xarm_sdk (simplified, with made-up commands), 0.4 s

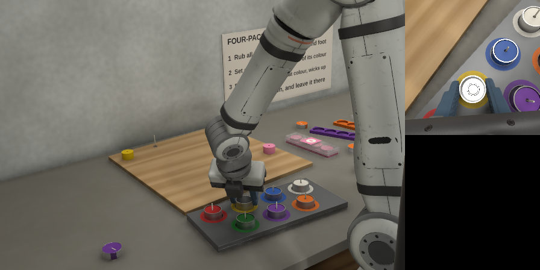R 423 18 37, 34 -40 -85, -77 -64 0, 38. Base. Camera -315 558 529, 81 -48 -35, -53 -84 -6
arm.set_servo_cartesian([423.1, 18.5, 37.3, -180.0, -31.9, -50.1])
arm.set_gripper_position(297)
base.move(0.0, 0.0, 0.0)

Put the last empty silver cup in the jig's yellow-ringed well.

arm.set_servo_cartesian([423.2, 18.5, 37.1, -180.0, -31.9, -50.1])
arm.set_gripper_position(374)
